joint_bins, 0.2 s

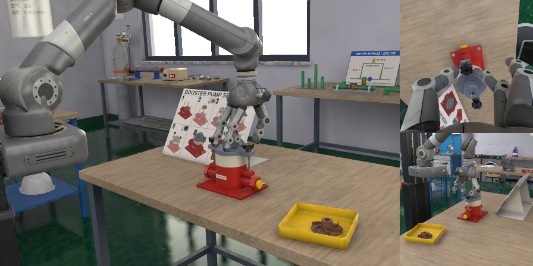R joints -19 46 -49 93 20 70 125, 629 -156 176, 0 0 -100, -99 11 0, 30, tips 0 -28 175, 30 94 176, 0 25 178, -30 96 176. Torso joints 789. Base. Camera -169 -1080 484, 54 81 -23, 82 -57 -5

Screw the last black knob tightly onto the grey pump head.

132 119 136 126 115 130 96 56 128 128 128 128 136 124 128 129 129 128 136 124 128 128 128 128
